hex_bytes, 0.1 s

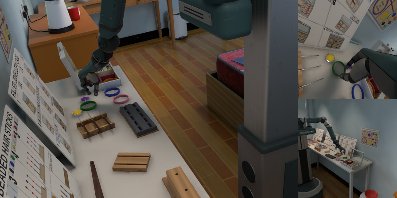R -299 546 1124, -1 100 0, -89 -1 45, 7, tips 15 31 124, 15 62 125, 6 43 74. Base. Camera 615, -7 47 88, 99 14 0

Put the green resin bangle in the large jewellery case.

80180083B800800800EE0800800800800800800800800800800800800
